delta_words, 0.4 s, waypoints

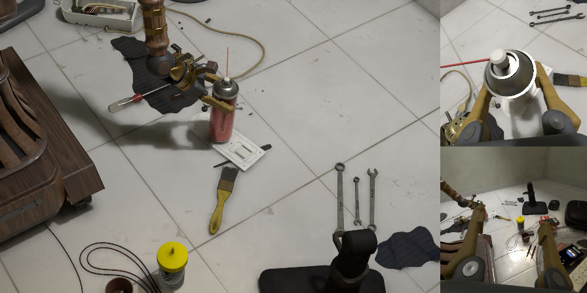R -365 948 603, 95 15 26, 19 36 -91, 100. L 115 1209 1115, 81 59 7, 8 0 -100, 65. Camera 1371, 7 78 62, 100 -8 0

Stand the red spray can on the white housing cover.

R right 0 tipaway 0 L left 1 down 9 tipaway 0 close 15
